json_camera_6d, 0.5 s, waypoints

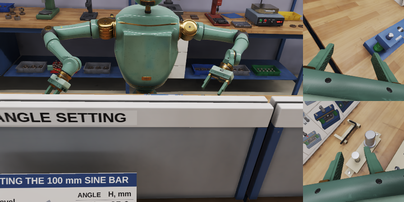R -513 -10 1324, -54 83 -16, -75 -38 54, 44. L 297 -56 1328, -57 80 -21, -74 -38 55, 80. Base. Camera 806, 4 -85 -53
{"right": {"position": [-0.513, -0.010, 1.324], "rotation": [-0.390, -0.413, -0.823, -0.750, -0.377, 0.544], "gripper": 0.044}, "left": {"position": [0.297, -0.056, 1.328], "rotation": [-0.363, -0.465, -0.808, -0.740, -0.382, 0.553], "gripper": 0.080}, "base": [0.000, 0.000, 0.000]}

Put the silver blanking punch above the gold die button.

{"right": {"position": [-0.522, 0.017, 1.331], "rotation": [-0.389, -0.413, -0.823, -0.750, -0.377, 0.544], "gripper": 0.044}, "left": {"position": [0.297, -0.056, 1.328], "rotation": [-0.363, -0.465, -0.807, -0.738, -0.385, 0.554], "gripper": 0.080}, "base": [0.000, 0.000, 0.000]}
